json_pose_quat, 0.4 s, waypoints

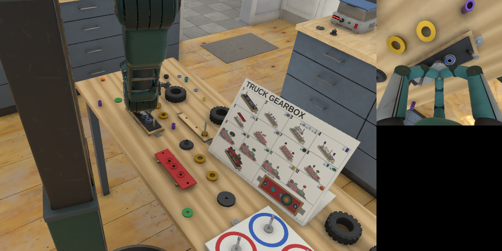R 171 460 52, 0 0 -100, -71 -70 0, 3, tips 0 -10 136, 8 5 136, -8 5 136. Base. Camera -57 -584 836, 29 72 -63, 94 -33 5
{"arm": {"position": [0.171, 0.460, 0.052], "rotation": [0.001, 0.923, -0.385, 0.001], "gripper": 0.003, "thumb": [0.000, -0.010, 0.136], "index": [0.008, 0.005, 0.136], "middle": [-0.008, 0.005, 0.136]}, "base": [0.000, 0.000, 0.000]}

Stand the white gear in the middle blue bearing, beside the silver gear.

{"arm": {"position": [0.171, 0.460, 0.043], "rotation": [0.001, 0.933, -0.361, 0.001], "gripper": 0.000, "thumb": [0.000, -0.005, 0.132], "index": [0.000, -0.001, 0.129], "middle": [-0.001, 0.000, 0.130]}}
